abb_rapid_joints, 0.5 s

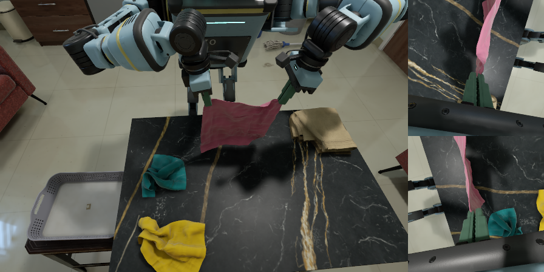R joints 121 28 -71 102 -81 97 -14, 478 -63 1029, 0 22 -98, 100 0 0, 2. L joints 146 43 -102 107 -65 80 -28, 480 158 1028, 1 -20 -98, -100 -1 -1, 2. Torso joints 377. Base. Camera 918 -103 1471, -58 4 -81, 6 100 1
T_ROB_R: MoveAbsJ [121.1,27.6,-70.8,101.8,-80.6,97.1,-14.0], vmax, fine, tool0;
T_ROB_R: g_MoveTo 1.8;
T_ROB_L: MoveAbsJ [145.7,43.0,-102.4,106.9,-64.8,79.9,-27.8], vmax, fine, tool0;
T_ROB_L: g_MoveTo 2.0;
Set_torso [376.9];
Set_base [0.0,0.0,0.0];

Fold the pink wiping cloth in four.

T_ROB_R: MoveAbsJ [121.1,27.6,-70.8,101.9,-80.6,97.2,-13.8], vmax, fine, tool0;
T_ROB_R: g_MoveTo 0.1;
T_ROB_L: MoveAbsJ [145.8,43.0,-102.3,106.9,-64.7,79.9,-27.8], vmax, fine, tool0;
T_ROB_L: g_MoveTo 4.2;
Set_base [0.0,0.1,0.0];
